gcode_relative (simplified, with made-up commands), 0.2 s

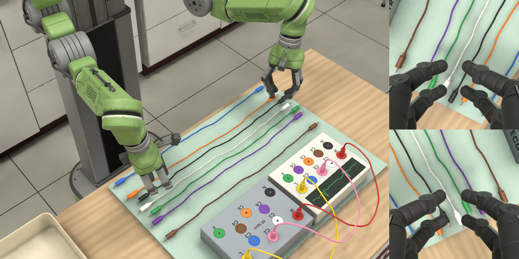R 536 -228 107, 11 21 -97, 90 -44 1, 17, tips 19 -17 146, 18 16 146, -18 17 146, -18 -17 147. L 530 216 106, 11 -21 -97, -89 -45 -1, 17, tips 18 17 147, 18 -16 146, -18 -17 147, -18 16 146. Base. Camera 1128 -628 1082, -50 44 -75, 67 75 -1

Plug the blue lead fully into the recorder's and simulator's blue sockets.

T1 G91 G1 X-30.9 Y-10.4 Z-15.1 A-4.5 B2.0 C11.0 S17.1
T2 G91 G1 X-26.9 Y9.0 Z-15.1 A4.6 B2.2 C-11.0 S17.0
